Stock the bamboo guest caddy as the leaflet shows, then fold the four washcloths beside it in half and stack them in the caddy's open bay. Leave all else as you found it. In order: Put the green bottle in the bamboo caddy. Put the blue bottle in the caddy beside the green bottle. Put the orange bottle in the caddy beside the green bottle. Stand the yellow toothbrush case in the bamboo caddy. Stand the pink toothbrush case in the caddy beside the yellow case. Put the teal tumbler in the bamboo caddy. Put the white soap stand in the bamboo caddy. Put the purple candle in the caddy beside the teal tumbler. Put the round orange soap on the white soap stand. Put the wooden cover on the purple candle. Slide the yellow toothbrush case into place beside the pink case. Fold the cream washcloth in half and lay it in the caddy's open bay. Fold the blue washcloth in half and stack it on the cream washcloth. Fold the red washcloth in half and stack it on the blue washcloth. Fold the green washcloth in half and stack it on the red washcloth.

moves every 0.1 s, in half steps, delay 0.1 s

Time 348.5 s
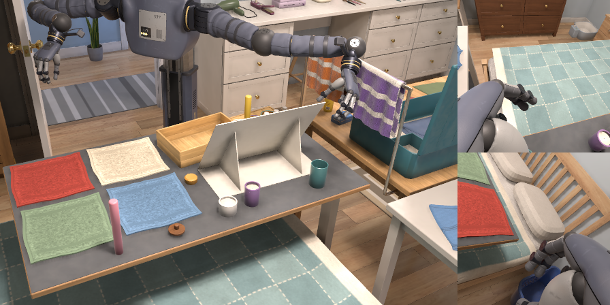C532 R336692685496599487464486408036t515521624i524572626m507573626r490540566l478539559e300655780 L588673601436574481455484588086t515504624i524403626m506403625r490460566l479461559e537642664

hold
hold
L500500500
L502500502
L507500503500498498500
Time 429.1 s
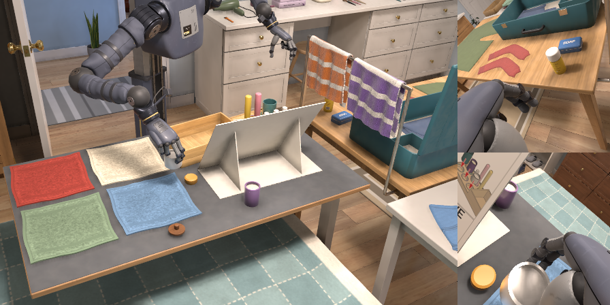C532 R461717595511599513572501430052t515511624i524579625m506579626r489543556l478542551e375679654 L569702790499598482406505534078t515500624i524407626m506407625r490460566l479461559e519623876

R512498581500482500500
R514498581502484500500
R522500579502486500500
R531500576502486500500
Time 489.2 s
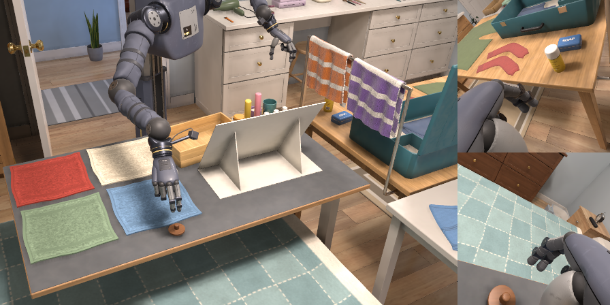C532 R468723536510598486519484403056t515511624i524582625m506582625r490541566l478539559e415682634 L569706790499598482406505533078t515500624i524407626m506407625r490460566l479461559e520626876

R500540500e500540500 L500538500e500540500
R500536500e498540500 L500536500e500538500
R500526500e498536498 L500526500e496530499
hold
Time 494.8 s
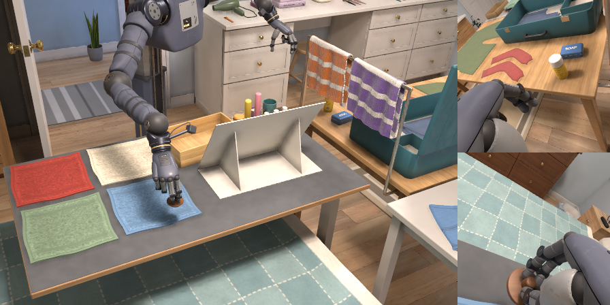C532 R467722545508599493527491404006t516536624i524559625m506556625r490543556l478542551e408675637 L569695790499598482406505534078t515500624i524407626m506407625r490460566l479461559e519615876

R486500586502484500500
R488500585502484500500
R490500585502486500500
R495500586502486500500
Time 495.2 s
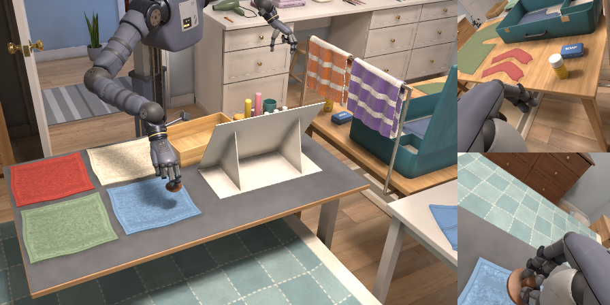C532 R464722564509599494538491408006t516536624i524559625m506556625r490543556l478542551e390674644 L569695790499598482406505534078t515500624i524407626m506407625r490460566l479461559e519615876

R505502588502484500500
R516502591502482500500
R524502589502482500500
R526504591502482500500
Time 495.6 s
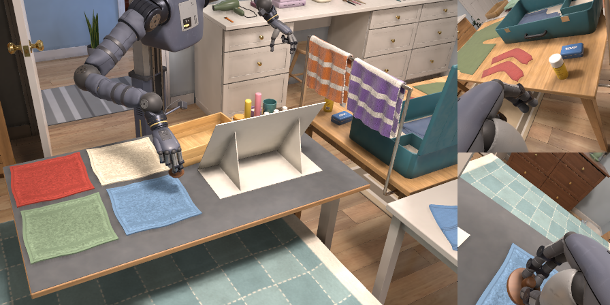C532 R465722584510599495549491413006t516536624i524559625m506556625r490543556l478542551e381676652 L569695790499598482406505534078t515500624i524407626m506407625r490460566l479461559e519615876

R526502591500482500500t500510497i498493498
R526502591500482500500
R528504591502482500500
R528504591502482500500
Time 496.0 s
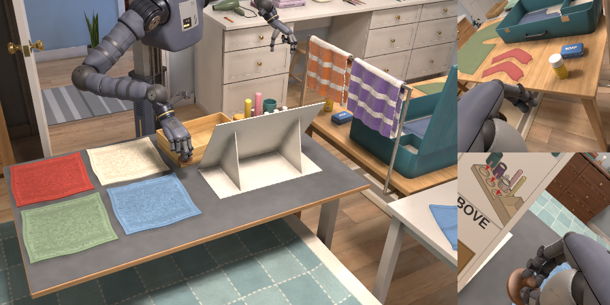C532 R471722604511599496560491420007t516536624i524559625m506556625r490543556l478542551e377679658 L569695790499598482406505534078t515500624i524407626m506407625r490460566l479461559e519615876

R528502591502482500500e494506511
R528502589500484500500e499508508
R532502588500486500500
R535500587502490500500
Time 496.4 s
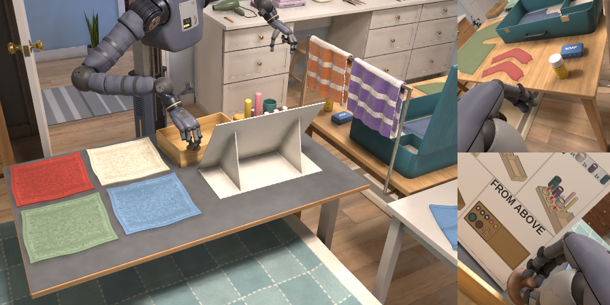C532 R477723624511599498570491429007t515536624i523559625m506556625r490543556l478542551e376681661 L569695790499598482406505534078t515500624i524407626m506407625r490460566l479461559e519615876

R539500587502492500500
R541500586500492500500
R539500585500492500500
R539500585500492500500
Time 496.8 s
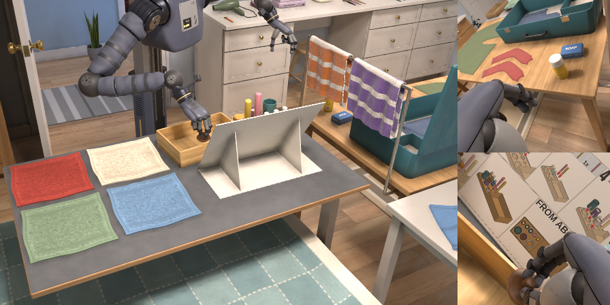C532 R485723644511599499575491434007t515536624i523559625m506556625r490543556l478542551e381689664 L569695790499598482406505534078t515500624i524407626m506407625r490460566l479461559e519615876

R541500586502492500500
R541500586502492500500m501497499
R539500587500492500500
R539500585500492500500
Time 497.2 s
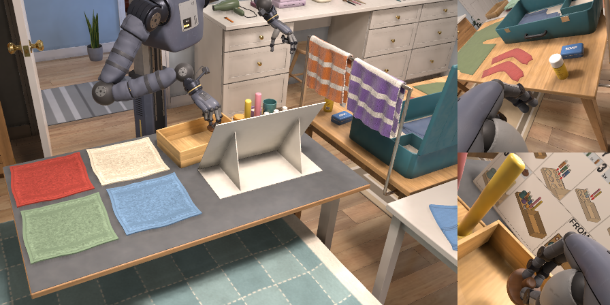C532 R494723663511599500578491438007t515536624i523559625m506556625r490543556l478542551e392699670 L569695790499598482406505534078t515500624i524407626m506407625r490460566l479461559e519615876

R541498582502492500500
R542498578502494500500
R543498572500496500500e563530536
R544498563
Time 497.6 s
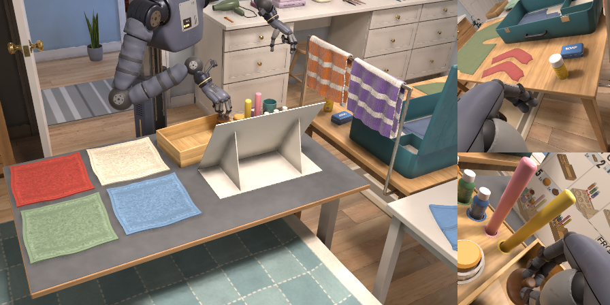C532 R503723681511599501581491443007t515536624i524559625m507557626r490543556l478542551e405709679 L569695790499598482406505534078t515500624i524407626m506407625r490460566l479461559e519615876

R544496557500498500500
R545496551
R548494542
R549494536e562508518
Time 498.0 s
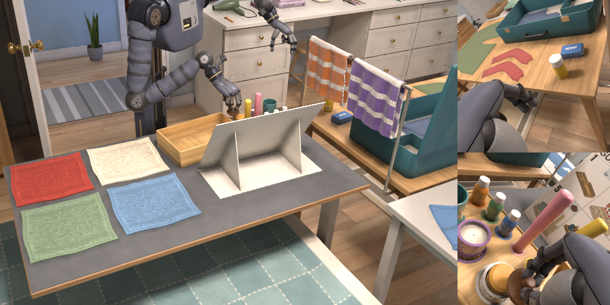C532 R513722694511599501582491444007t515536624i524559625m507557626r490543556l478542551e419714687 L569695790499598482406505534078t515500624i524407626m506407625r490460566l479461559e519615876

R548494532e564498495
R548492530e564496493
R546494529
R543498525
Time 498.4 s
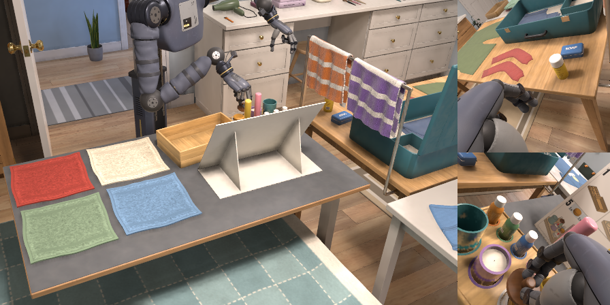C532 R524721702511599500582491444007t515536624i524559625m507557626r490543556l478542551e433714688 L569695790499598482406505534078t515500624i524407626m506407625r490460566l479461559e519615876

R536502520
R529504513
R524506510
R521506506
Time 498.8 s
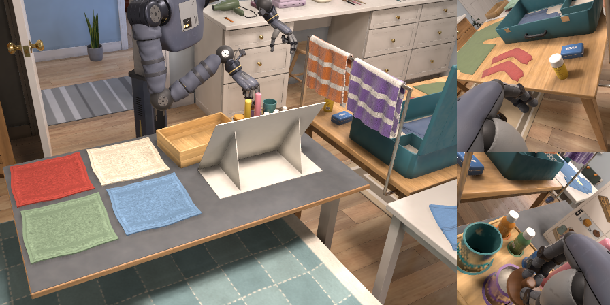C532 R532721706511599501582491444007t515536624i524559625m507557626r490543556l478542551e441714692 L569695790499598482406505534078t515500624i524407626m506407625r490460566l479461559e519615876

R515504505
R509504505
R505502503
Rt502510497m500496498
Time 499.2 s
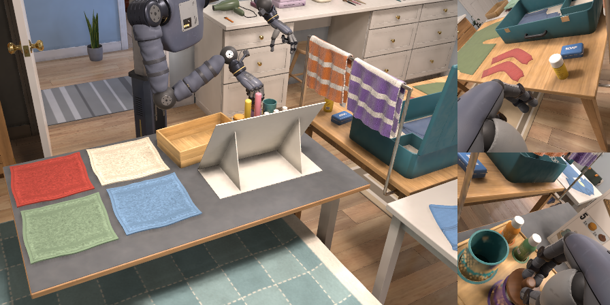C532 R536722708511599501582491444007t515536624i524559625m507557626r490543556l478542551e444713693 L569695790499598482406505534078t515500624i524407626m506407625r490460566l479461559e519615876

hold
hold
hold
hold
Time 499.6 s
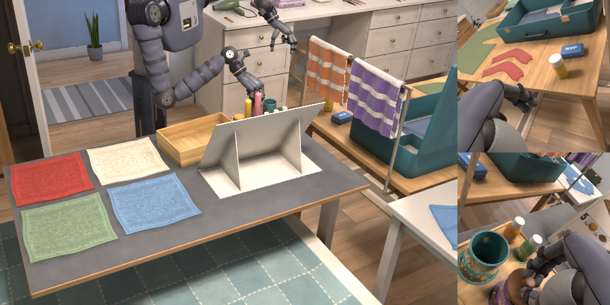C532 R536722708511599501582491444007t516536624i524559625m507556625r490543556l478542551e444713693 L569695790499598482406505534078t515500624i524407626m506407625r490460566l479461559e519615876

hold
R498500498
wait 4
R498502500
R498504500
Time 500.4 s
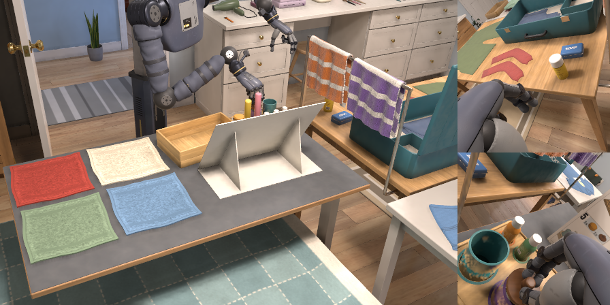C532 R536722708511599501582491444007t516536624i524559625m507556625r490543556l478542551e444713693 L569695790499598482406505534078t515500624i524407626m506407625r490460566l479461559e519615876

R498506500
R498508500
R498508500
R500506500
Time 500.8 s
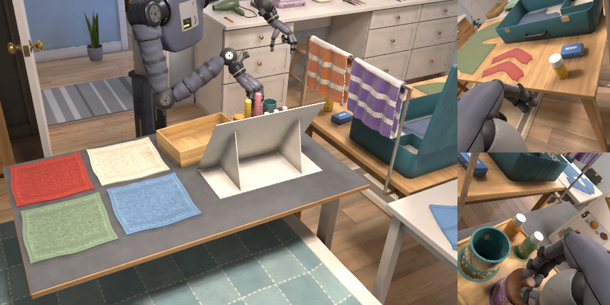C532 R536724708511599501582491444007t516536624i524559625m507556625r490543556l478542551e443714693 L569695790499598482406505534078t515500624i524407626m506407625r490460566l479461559e519615876

R500506502
R500504502e502496487
R500502500e505494481
Re504498487
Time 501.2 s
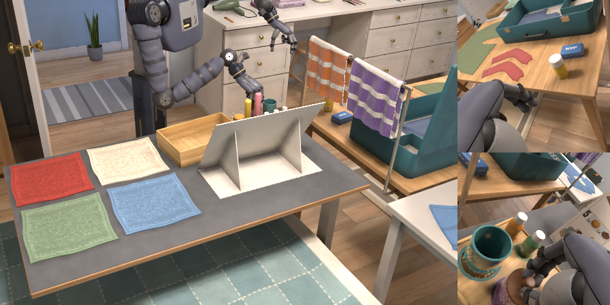C532 R536725708511599501582491444007t516536624i524559625m507556625r490543556l478542551e442713692 L569695790499598482406505534078t515500624i524407626m506407625r490460566l479461559e519615876

R498502500t500510497i499493497m500497499
hold
hold
hold
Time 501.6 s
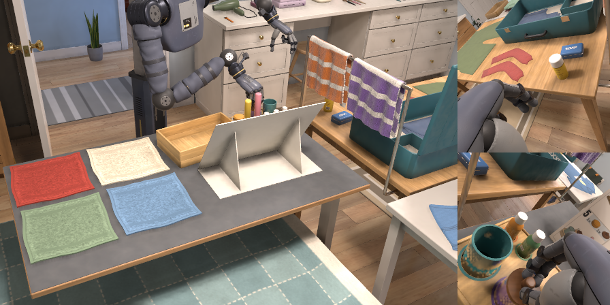C532 R536725708511599501582491444007t516536624i524559625m507556625r490543556l478542551e443713691 L569695790499598482406505534078t515500624i524407626m506407625r490460566l479461559e519615876

hold
Rt500505499i499497499m500499499
Rt500499500i500501500m500501500
Rt500498500i500502500m500502500
Rt500497500i500502500m500503500
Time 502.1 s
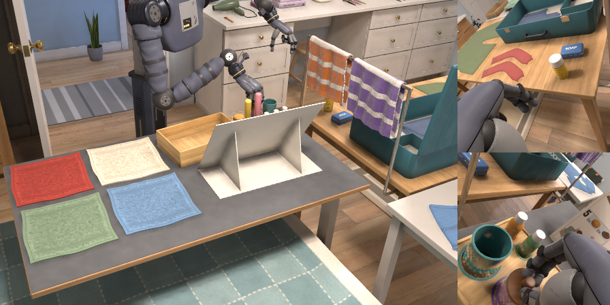C532 R535725708511599501582491444008t516535624i524560625m507557625r490543556l478542551e443713691 L569695790499598482406505534078t515500624i524407626m506407625r490460566l479461559e519615876

Rt500496500i500503500m500504500
Rt499490500i500509500m500511500r500499502l500499502
Rt499487500i500510500m500511500r500499504l500499503
Rt499487500i500506500r500497505l501498505
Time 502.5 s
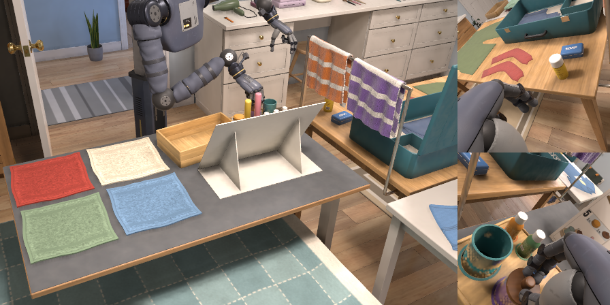C532 R535725708511599501582491444017t516532624i524564625m507563625r490543556l478542551e443713691 L569695790499598482406505534078t515500624i524407626m506407625r490460566l479461559e519615876

Rt499489500m500503500r500499506l500499503
Rr500500504l501498504
Rt500501500i499500500r500501503
Rt500505500r500500502l501499503
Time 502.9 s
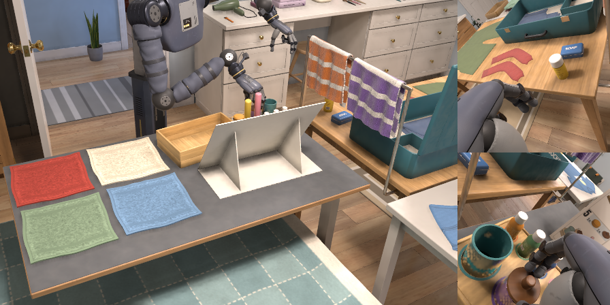C532 R535725708511599501582491444037t515518624i524570625m507571625r490541563l478540556e443713691 L569695790499598482406505534078t515500624i524407626m506407625r490460566l479461559e519615876

hold
Rr500499501
Rr500499501l500500501
hold
hold
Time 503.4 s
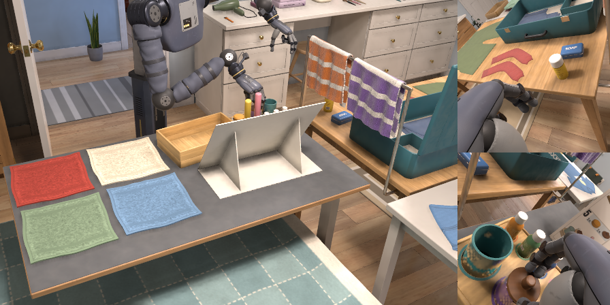C532 R535725708511599501582491444033t515523624i523571625m507571625r490540566l479539559e443713691 L569695790499598482406505534078t515500624i524407626m506407625r490460566l479461559e519615876

Re505496491
Re515486457
R502498500e528472426
Re535464419
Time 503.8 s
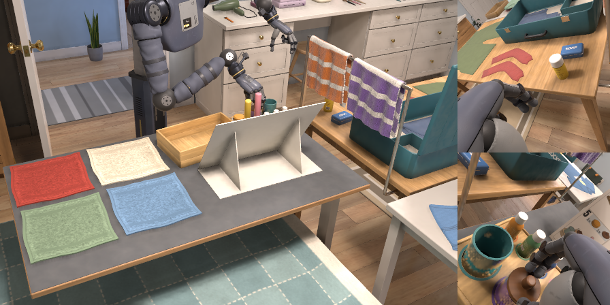C532 R535725708511599500582491444033t515523624i523571625m507571625r490540566l479539560e444712687 L569695790499598482406505534078t515500624i524407626m506407625r490460566l479461559e519615876

Re535458423 L500500500
Re538454426
R498500500e539448432
Re540444438
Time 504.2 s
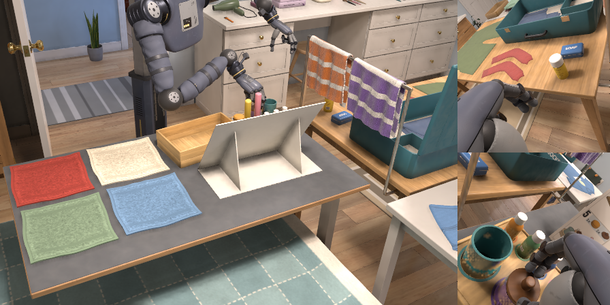C532 R536725708511599500582491444033t515523624i523571625m507571625r490540566l479539560e452703670 L569695790499598482406505534078t515500624i524407626m506407625r490460566l479461559e519615876

Re543440444
Re544438452
Re543436458
Re544432464
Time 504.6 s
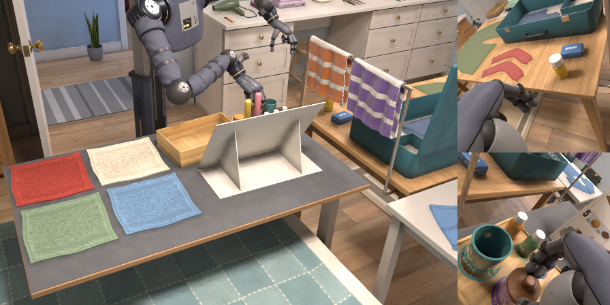C532 R536725708512599500582491444033t515523624i523571625m507571625r490540566l479539560e461690657 L569695790499598482406505534078t515500624i524407626m506407625r490460566l479461559e519615876

Re545428470
Re545426476
Re544426482
Re545422488
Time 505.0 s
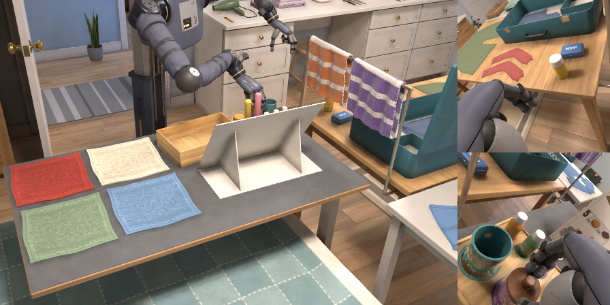C532 R535725708512599500582491444033t515523624i523571625m507571625r490540566l479539560e471675650 L569695790499598482406505534078t515500624i524407626m506407625r490460566l479461559e519615876

Re546420496
Rt500499500i500502500m500502500e545420502
R500494500t500492500i500508500m500508500e533438504
R500488500e514468502
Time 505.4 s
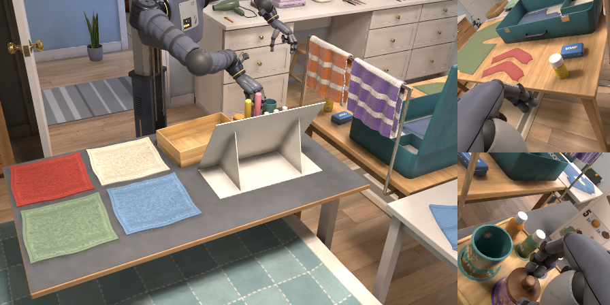C532 R536725708512599500582491444034t515522624i523572625m507572625r490540566l479539560e481657649 L569695790499598482406505534078t515500624i524407626m506407625r490460566l479461559e519615876

R500480500e504482497
R500474500
R498466500
R498458498500500502500
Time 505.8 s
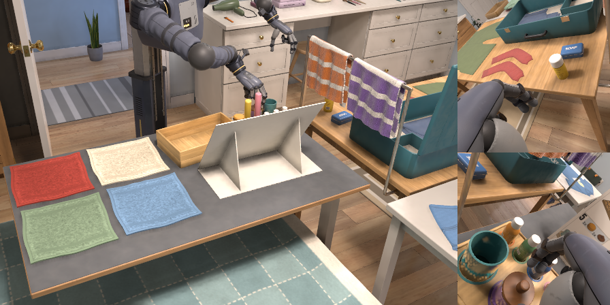C532 R535720708511599501582491444048t515515624i523578625m507578625r490540566l479539560e483652649 L569695790499598482406505534078t515500624i524407626m506407625r490460566l479461559e519615876

R497448496500502502500
R493440495499504504500e503460493
R492438489499504504500e503446493
R491440483498506502500e496448489
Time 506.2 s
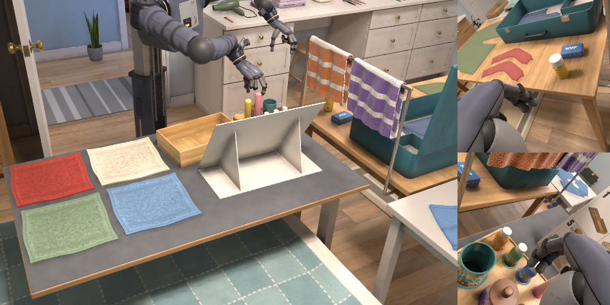C532 R534708707509600500581493442048t515515624i523579625m507579625r490540566l479539560e482645647 L569695790499598482406505534078t515500624i524407626m506407625r490460566l479461559e519615876

R489444471499508504500e484454480
R487446462499510504500
R484450454499510504500
R483456450499510504500
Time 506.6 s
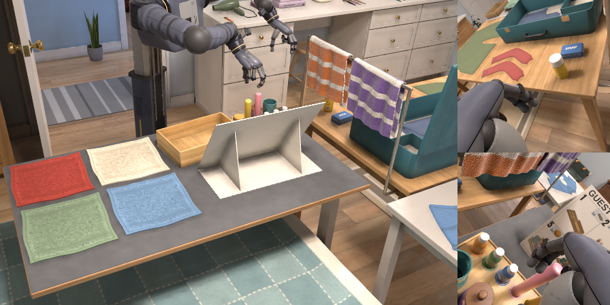C532 R532696700507600499578494437048t515515624i523579625m507579625r490540566l479539560e479635643 L569695790499598482406505534078t515500624i524407626m506407625r490460566l479461559e519615876

R485468450499510504500
R489482449498508502500
R489494447498508502500e459486473
R490502445500508502500
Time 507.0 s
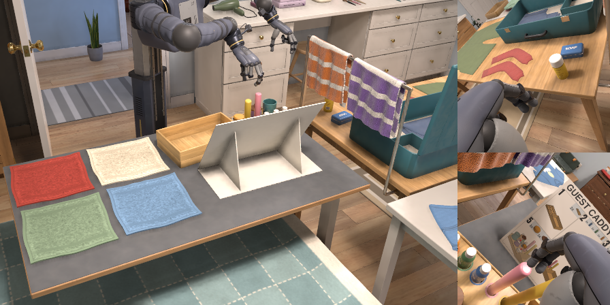C532 R529690689504600498573495432048t515515624i523579625m507579625r490540566l479539560e471631637 L569695790499598482406505534078t515500624i524407626m506407625r490460566l479461559e519615876

R490506445500508502500
R490508443498506502500
R493508446498506500500
R492506455500506500500e463512484
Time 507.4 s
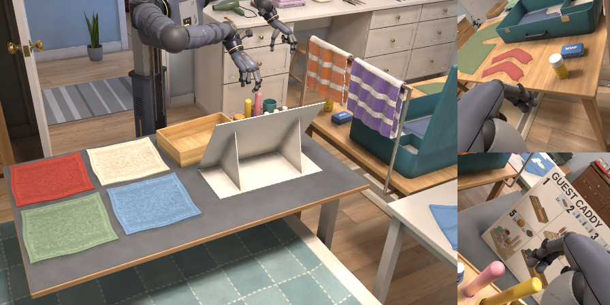C532 R526691676503600497570496428048t515515624i523579625m507579625r490540566l479539560e461630632 L569695790499598482406505534078t515500624i524407626m506407625r490460566l479461559e519615876

R494504465e470514489
R497504472500504500500e481506493
R497502484
hold
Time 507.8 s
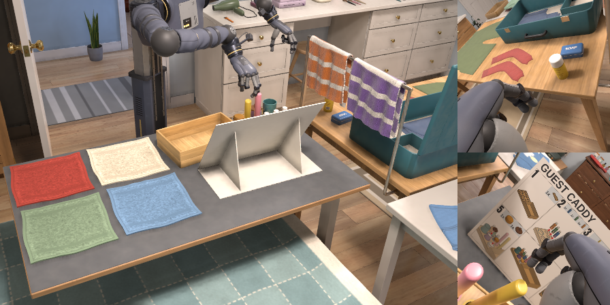C532 R525692669503600497567496426048t515515624i523579625m507579625r490540566l479539560e454632629 L569695790499598482406505534078t515500624i524407626m506407625r490460566l479461559e519615876

hold
R500500500
hold
R500502498502500502500
R501506496506500501500
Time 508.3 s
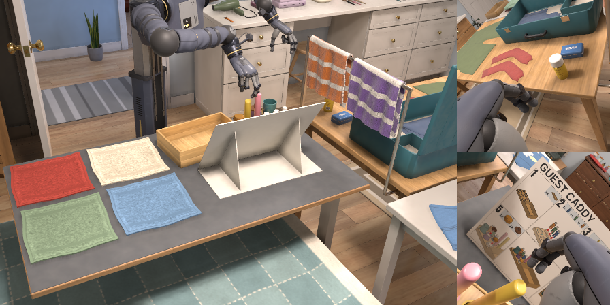C532 R525692669503600497567496426048t515515624i523579625m507579625r490540566l479539560e454632629 L569695790499598482406505534078t515500624i524407626m506407625r490460566l479461559e519615876

R501510494512500500500
R501514492516500499500
R500514490518500499500
R502516489518500497500
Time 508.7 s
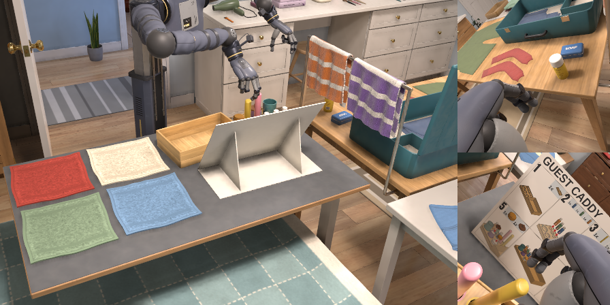C532 R526695668502600505567503426048t515515624i523579625m507579625r490540566l479539560e450634627 L569695790499598482406505534078t515500624i524407626m506407625r490460566l479461559e519615876

R503518491516500497500
R501520496510500500500
R500520500
R499520504
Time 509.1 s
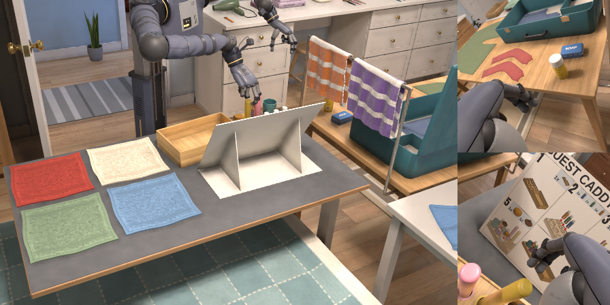C532 R526698666503599517567510426048t515515624i523579625m507579625r490540566l479539560e445636626 L569695790499598482406505534078t515500624i524407626m506407625r490460566l479461559e519615876

R499518504
R501516504
R500512502
R500508502
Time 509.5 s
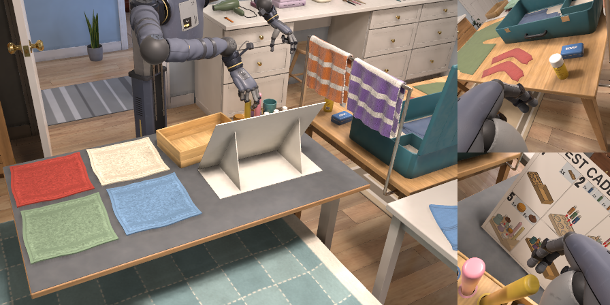C532 R526703667503599517567511427048t515515624i523579625m507579625r490540566l479539560e446639626 L569695790499598482406505534078t515500624i524407626m506407625r490460566l479461559e519615876

R500506500
hold
hold
Rt500501500m500499500
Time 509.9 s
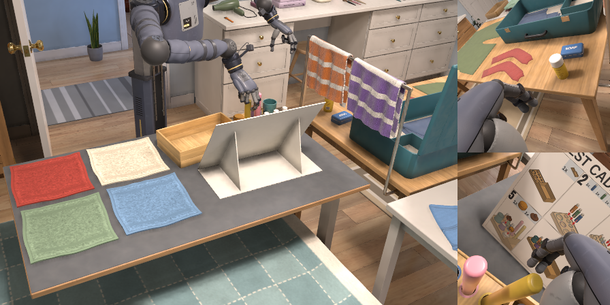C532 R526704667503599517567511427048t515515624i523579625m507579625r490540566l479539560e446639627 L569695790499598482406505534078t515500624i524407626m506407625r490460566l479461559e519615876

Rt500505500i500495500m500495500
hold
Rt500505500m500495500
Rt500504500i500496500m500495500
Ri500496500m500495500
